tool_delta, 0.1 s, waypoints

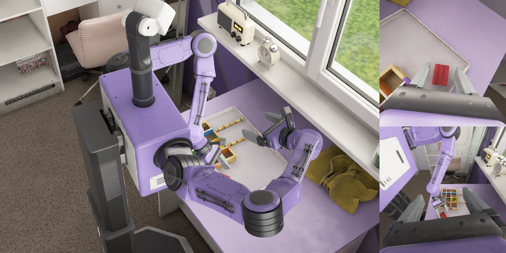R 233 1091 1029, -58 37 73, 75 -11 65, 94. L 149 1449 1110, 58 77 -28, -43 0 -90, 59. Base. Camera 2276, 1 73 68, 100 -1 0

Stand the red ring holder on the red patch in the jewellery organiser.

R500500500 L489500513500500500500 B500500500
